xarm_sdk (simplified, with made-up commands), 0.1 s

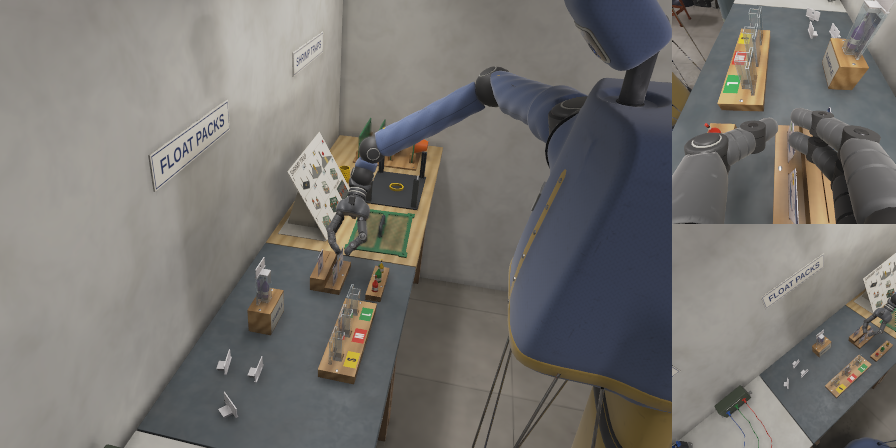R 651 -481 139, 3 77 -64, 100 -2 2, 13, tips 0 -18 177, 15 17 178, -15 17 178. Base. Camera 288 994 1103, 22 -84 -50, -96 -27 3
arm.set_servo_cartesian([650.7, -480.7, 139.3, 178.2, -50.1, 90.4])
arm.set_gripper_position(71)
arm.move_thumb(0.0, -18.4, 176.5)
arm.move_index(15.2, 16.9, 178.1)
arm.move_middle(-15.2, 16.7, 177.9)
base.move(0.0, 0.0, 0.0)

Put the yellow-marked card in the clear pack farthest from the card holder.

arm.set_servo_cartesian([663.2, -526.5, 134.4, 178.3, -49.8, 90.4])
arm.set_gripper_position(72)
arm.move_thumb(0.0, -17.9, 176.5)
arm.move_index(15.2, 16.2, 178.1)
arm.move_middle(-15.2, 16.0, 178.0)
base.move(0.0, 0.1, 0.0)
